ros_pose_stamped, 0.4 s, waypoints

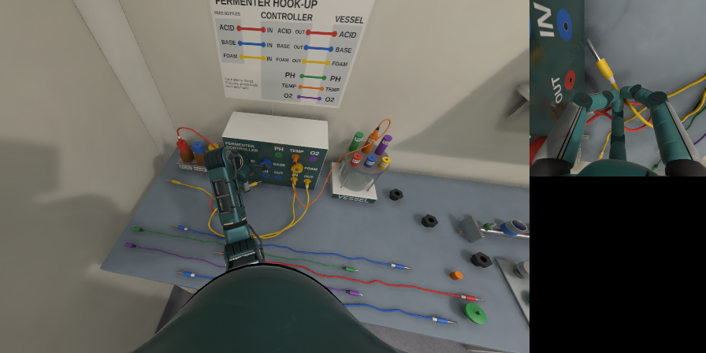R 550 81 61, 4 -2 -100, -86 50 -5, 0, tips 0 -6 151, 11 6 152, -6 3 152. Base. Camera 105 -1 695, 61 -1 -79, -1 -100 0
pose: {position: {x: 0.5503, y: 0.0812, z: 0.0614}, orientation: {x: -0.499, y: 0.866, z: -0.019, w: 0.015}}
gripper: {position: 0.0004}
thumb: {thumb_x: 0.0000, thumb_y: -0.0059, thumb_z: 0.1512}
index: {index_x: 0.0112, index_y: 0.0065, index_z: 0.1516}
middle: {middle_x: -0.0057, middle_y: 0.0033, middle_z: 0.1519}
base: {forward: 0.0000, left: 0.0000, turn_left: 0.000}

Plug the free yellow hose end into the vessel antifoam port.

pose: {position: {x: 0.4364, y: -0.0139, z: 0.1045}, orientation: {x: -0.450, y: 0.891, z: -0.042, w: 0.042}}
gripper: {position: 0.0183}
thumb: {thumb_x: 0.0000, thumb_y: 0.0130, thumb_z: 0.1386}
index: {index_x: -0.0153, index_y: -0.0086, index_z: 0.1320}
middle: {middle_x: 0.0193, middle_y: -0.0111, middle_z: 0.1304}
base: {forward: 0.0002, left: 0.0000, turn_left: 0.000}
